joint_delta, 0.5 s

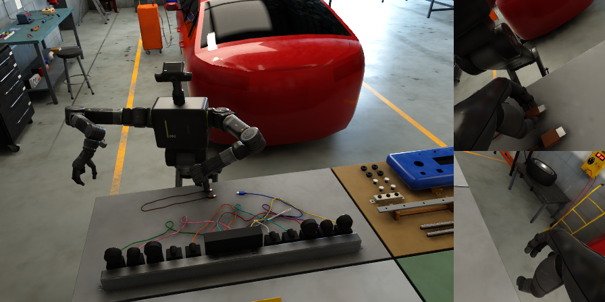R joints 129 74 -114 122 -113 85 -91, 442 -368 219, 10 9 -99, 76 -65 1, 44, tips 15 17 124, 23 76 125, 7 76 126, -10 41 66, -21 39 60. L joints 101 34 -123 115 -56 72 80, 255 152 19, -3 14 -99, 97 23 0, 12, tips 15 -33 124, 24 -61 125, 7 -61 125, -9 -40 59, -21 -40 53. Torso joints 302. Base. Camera 1663 401 1191, -83 -8 -55, -7 100 -3

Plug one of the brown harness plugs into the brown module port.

R500500500500500500500501t500500500i501500500m500499499r500500500l500501500 L638494574550567634517488t503475490i498513495m499512495r499499498l500499499 B500500500
